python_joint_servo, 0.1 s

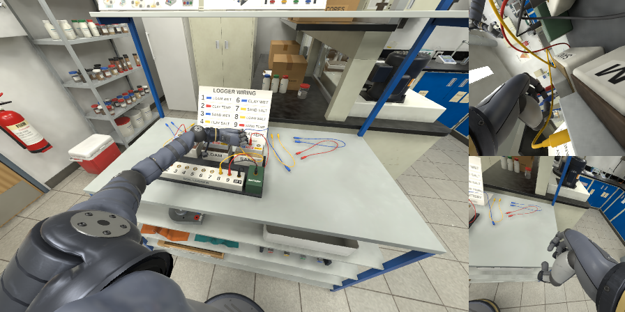R joints 53 64 -18 114 80 -90 43, 499 -300 300, 0 35 -94, 100 0 0, 15, tips 17 26 106, 17 68 108, 6 44 74, -9 40 66, -22 39 60. L joints 34 50 -27 76 127 -47 -154, 678 321 137, 95 -20 -24, 20 98 -3, 0, tips 17 -36 106, 19 -56 108, 7 -45 63, -10 -43 56, -22 -41 51. Torso joints 712. Base. Head 31 42. Camera 122 43 570, 64 38 -67, 52 -86 0
right.servo_j([0.930, 1.116, -0.322, 1.990, 1.397, -1.570, 0.753])
right.gripper.move(0.015)
right.move_thumb(0.017, 0.026, 0.106)
right.move_index(0.017, 0.068, 0.108)
right.move_middle(0.006, 0.044, 0.074)
right.move_ring(-0.009, 0.040, 0.066)
right.move_little(-0.022, 0.039, 0.060)
left.servo_j([0.596, 0.878, -0.465, 1.324, 2.216, -0.812, -2.688])
left.gripper.move(0.000)
left.move_thumb(0.017, -0.036, 0.106)
left.move_index(0.019, -0.056, 0.108)
left.move_middle(0.007, -0.045, 0.063)
left.move_ring(-0.010, -0.043, 0.056)
left.move_little(-0.022, -0.041, 0.051)
torso.move(0.712)
base.move(0.000, 0.000, 0.000)
head.move(0.542, 0.734)

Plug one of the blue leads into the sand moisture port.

right.servo_j([0.933, 1.114, -0.324, 1.989, 1.395, -1.571, 0.754])
right.move_thumb(0.017, 0.026, 0.107)
right.move_index(0.018, 0.068, 0.108)
right.move_middle(0.007, 0.044, 0.074)
right.move_ring(-0.009, 0.041, 0.065)
right.move_little(-0.021, 0.039, 0.060)
left.servo_j([0.590, 0.873, -0.462, 1.318, 2.216, -0.813, -2.695])
left.move_thumb(0.020, -0.053, 0.095)
left.move_index(0.023, -0.038, 0.097)
left.move_little(-0.021, -0.041, 0.051)
